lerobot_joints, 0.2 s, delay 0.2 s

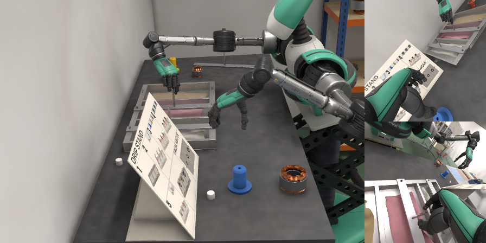R joints 108 3 -70 28 112 -107 -93, 608 -31 126, 0 1 -100, -59 81 0, 15, tips 15 26 125, 15 68 125, 6 44 74, -10 40 66, -22 39 60. L joints 128 103 -82 111 107 -84 -14, 419 431 197, 0 0 -100, -90 44 0, 71, tips 15 -4 125, 21 -90 126, 4 -90 126, -13 -90 122, -27 -92 108. Torso joints 147. Base. Camera 539 1632 845, 2 -89 -46, -100 1 -7
{"right_j1.pos": 108.1, "right_j2.pos": 3.5, "right_j3.pos": -70.2, "right_j4.pos": 28.4, "right_j5.pos": 111.9, "right_j6.pos": -107.0, "right_j7.pos": -92.7, "right_grip.pos": 16, "right_thumb_x.pos": 14.9, "right_thumb_y.pos": 25.5, "right_thumb_z.pos": 124.5, "right_index_x.pos": 15.1, "right_index_y.pos": 67.6, "right_index_z.pos": 125.3, "right_middle_x.pos": 6.5, "right_middle_y.pos": 43.6, "right_middle_z.pos": 73.7, "right_ring_x.pos": -9.9, "right_ring_y.pos": 40.1, "right_ring_z.pos": 66.1, "right_little_x.pos": -21.5, "right_little_y.pos": 39.4, "right_little_z.pos": 59.7, "left_j1.pos": 127.8, "left_j2.pos": 102.6, "left_j3.pos": -81.8, "left_j4.pos": 111.3, "left_j5.pos": 106.6, "left_j6.pos": -84.2, "left_j7.pos": -13.5, "left_grip.pos": 74, "left_thumb_x.pos": 14.9, "left_thumb_y.pos": -3.9, "left_thumb_z.pos": 124.7, "left_index_x.pos": 21.5, "left_index_y.pos": -89.5, "left_index_z.pos": 126.0, "left_middle_x.pos": 3.8, "left_middle_y.pos": -89.7, "left_middle_z.pos": 125.8, "left_ring_x.pos": -12.9, "left_ring_y.pos": -90.1, "left_ring_z.pos": 121.7, "left_little_x.pos": -27.3, "left_little_y.pos": -91.9, "left_little_z.pos": 108.3, "t1.pos": 147.2, "forward.pos": 0.0, "left.pos": 0.0, "turn_left.pos": 0.0}

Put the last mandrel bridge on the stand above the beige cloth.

{"right_j1.pos": 110.9, "right_j2.pos": 7.3, "right_j3.pos": -67.2, "right_j4.pos": 33.3, "right_j5.pos": 112.4, "right_j6.pos": -107.5, "right_j7.pos": -83.9, "right_grip.pos": 16, "right_thumb_x.pos": 15.1, "right_thumb_y.pos": 25.4, "right_thumb_z.pos": 124.5, "right_index_x.pos": 14.5, "right_index_y.pos": 67.4, "right_index_z.pos": 125.2, "right_middle_x.pos": 6.4, "right_middle_y.pos": 43.9, "right_middle_z.pos": 73.6, "right_ring_x.pos": -10.0, "right_ring_y.pos": 40.0, "right_ring_z.pos": 65.9, "right_little_x.pos": -21.5, "right_little_y.pos": 39.4, "right_little_z.pos": 59.4, "left_j1.pos": 127.8, "left_j2.pos": 102.5, "left_j3.pos": -81.8, "left_j4.pos": 111.4, "left_j5.pos": 106.5, "left_j6.pos": -84.2, "left_j7.pos": -13.3, "left_grip.pos": 73, "left_thumb_x.pos": 15.0, "left_thumb_y.pos": -3.9, "left_thumb_z.pos": 124.7, "left_index_x.pos": 21.5, "left_index_y.pos": -89.7, "left_index_z.pos": 126.0, "left_middle_x.pos": 3.8, "left_middle_y.pos": -89.9, "left_middle_z.pos": 125.8, "left_ring_x.pos": -12.8, "left_ring_y.pos": -90.3, "left_ring_z.pos": 121.7, "left_little_x.pos": -27.5, "left_little_y.pos": -91.4, "left_little_z.pos": 108.7, "t1.pos": 147.3, "forward.pos": 0.0, "left.pos": 0.0, "turn_left.pos": 0.0}
